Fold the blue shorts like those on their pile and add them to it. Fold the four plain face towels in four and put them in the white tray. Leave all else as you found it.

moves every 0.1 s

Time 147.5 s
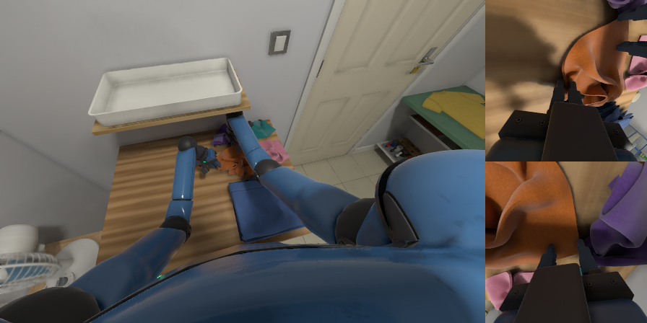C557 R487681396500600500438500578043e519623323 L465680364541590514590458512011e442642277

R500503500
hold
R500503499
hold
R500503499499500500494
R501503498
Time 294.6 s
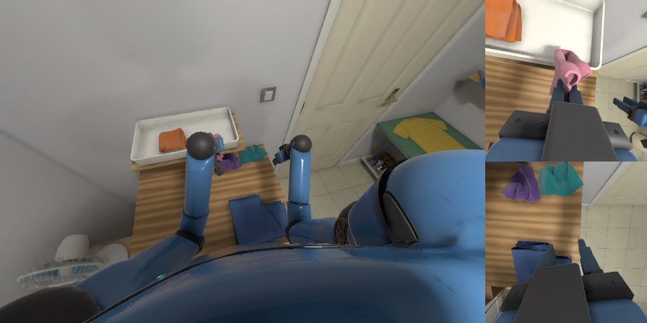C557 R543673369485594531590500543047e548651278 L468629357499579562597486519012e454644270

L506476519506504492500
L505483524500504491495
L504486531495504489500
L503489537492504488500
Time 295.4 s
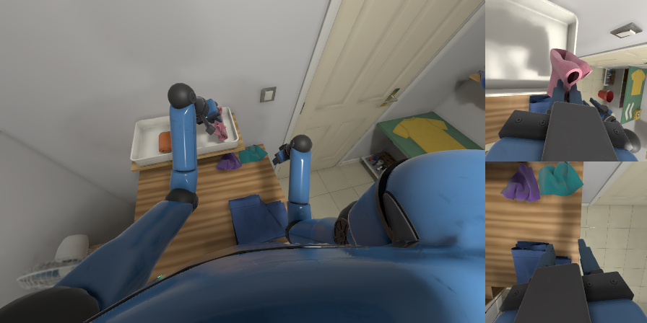C557 R543673369485594531590500543047e548651278 L470620385531582547590458514012e448626297

L497506526490503489500
L497511523490502490500
L498514521491502491500
L498516517492502492500
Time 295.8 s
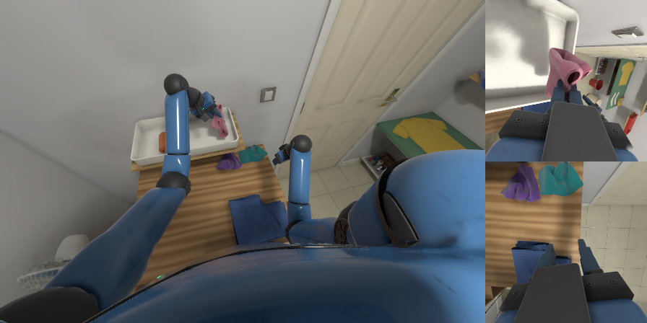C557 R543673369485594531590500543047e548651278 L469624395545583534583448518012e443617306

L498516514493501493500
L498514511495501494500
L498512508496501495500
L499510506496500496500
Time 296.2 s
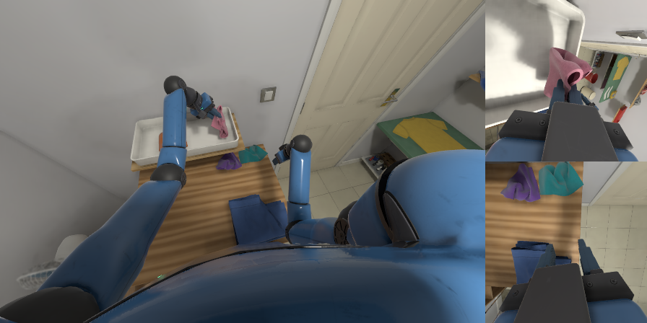C557 R543673369485594531590500543047e548651278 L468631400552581526579442521012e440611309

L500508504497500497500
L500504502
hold
hold
hold
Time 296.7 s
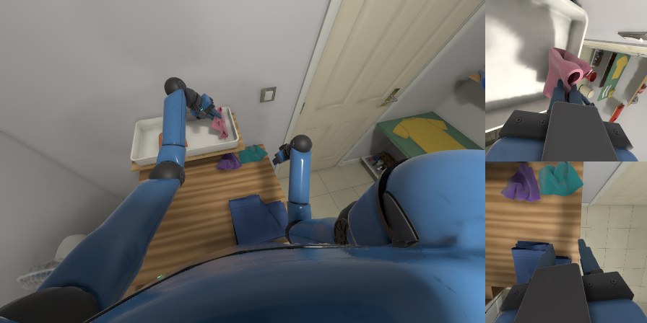C557 R543673369485594531590500543047e548651278 L468632401554580525578441521012e440610310

hold
L499503500499500499500
L497506500500500498500
L496508500500500497500
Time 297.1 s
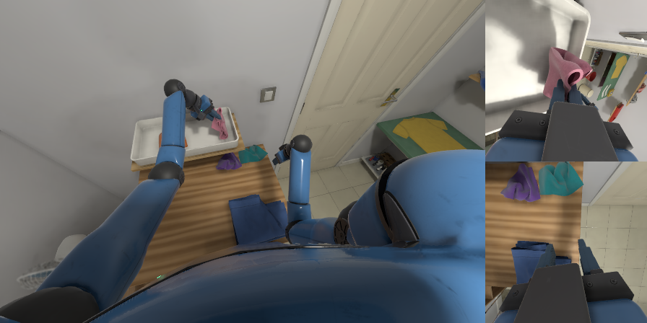C557 R543673369485594531590500543047e548651278 L467634401555580524577440521012e439610310

L495509500500500497500
L495509499500501497500
L495509498500501497500
L494509499501500497500
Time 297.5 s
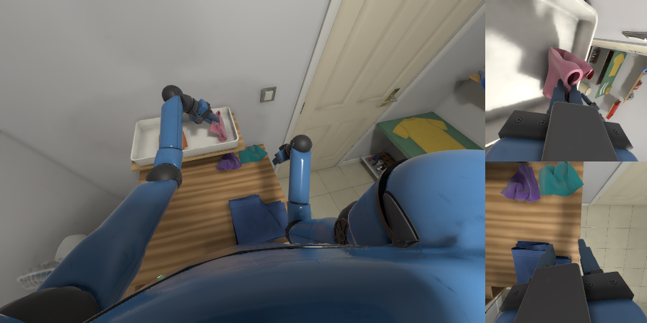C557 R543673369485594531590500543047e548651278 L465638400559577524575437520011e437611309

L493509499501500497500
L493508498500500497500
L492507498500500497500
L491507498500501497500
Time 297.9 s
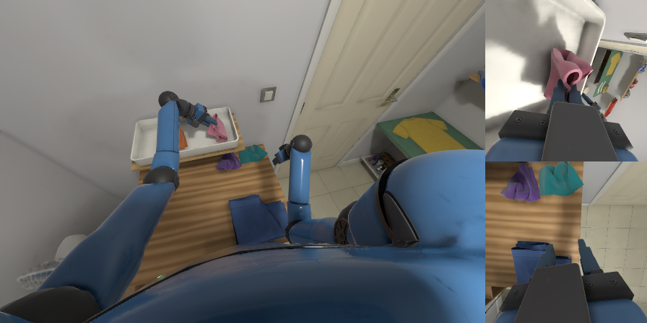C557 R543673369485594531590500543047e548651278 L462642400562575524572434520011e435613308

L491507497500501497500
L491507497500500497500
L491507498500500497500
L491507498
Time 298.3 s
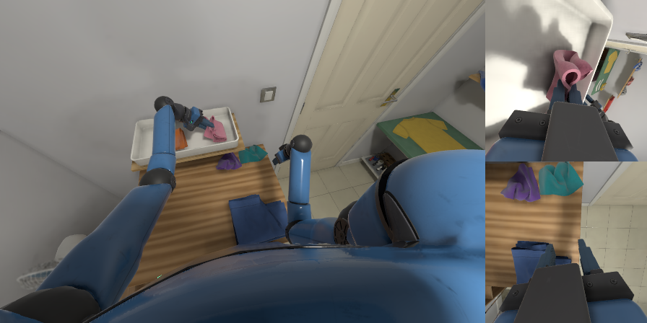C557 R543673369485594531590500543047e548651278 L458645399565572524569430519011e432614307

L491507497500501498500
L491507497500501498500
L491507498500500498500
L492506498500500498500
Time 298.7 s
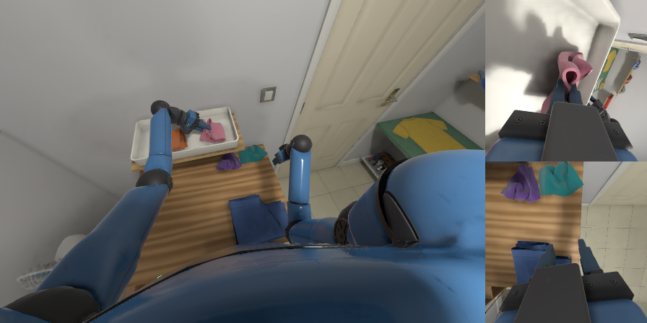C557 R543673369485594531590500543047e548651278 L454649398568570523568429519011e429614306

L494505498
L495503499
L496502499500500499500
hold
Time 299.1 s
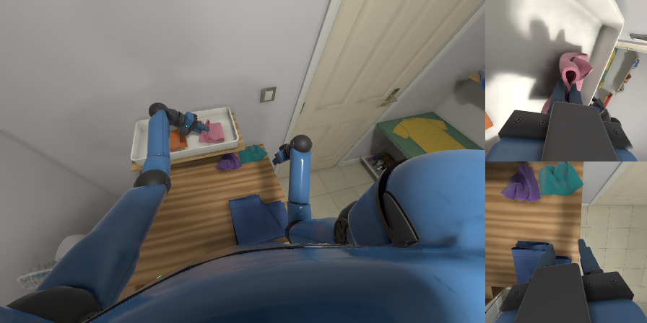C557 R543673369485594531590500543047e548651278 L452650397568569523567428518011e428614306

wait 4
L501500500
hold
hold
hold
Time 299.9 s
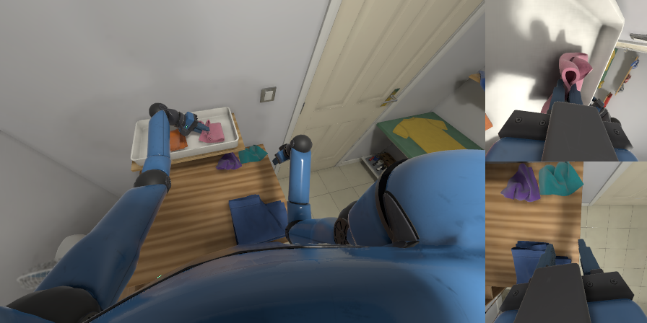C557 R543673369485594531590500543047e548651278 L452650397569569523567428519011e428614306

L500498500500500500510
L500497500500500500523
L500496499
L500497499
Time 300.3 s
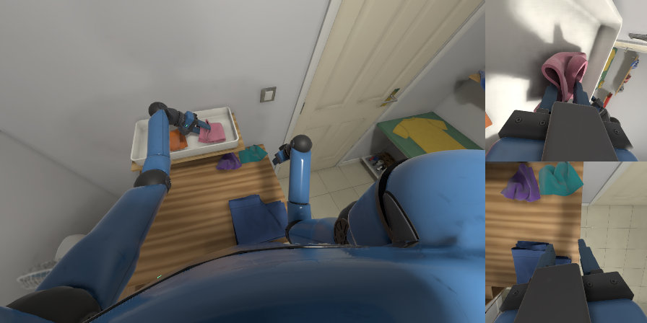C557 R543673369485594531590500543047e548651278 L452649397568569523567428518034e428614306

hold
L499498500
L495493498
L491488497500500500503
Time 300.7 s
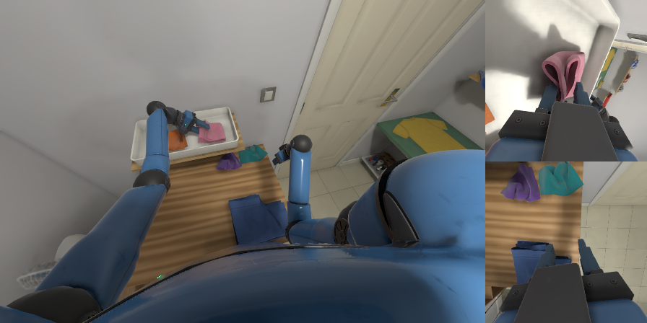C557 R543673369485594531590500543047e548651278 L450647397568569523567428519034e427614306

L486483495
L481479493500500501500
L478481492501499506500
L477485491502497511500
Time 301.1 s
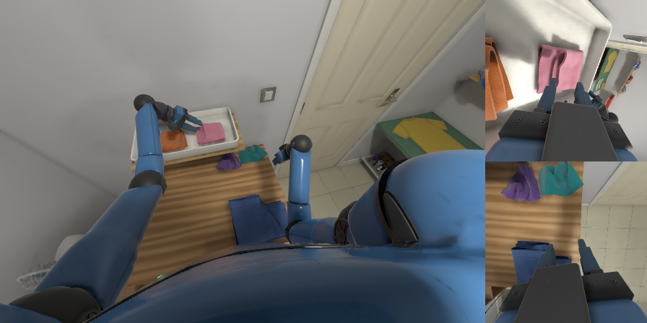C557 R543673369485594531590500543047e548651278 L443640394565572524569430519037e424615305

L478488490502496514496
L479490490502496515494
L479492489502496515500
L479494489501496515496
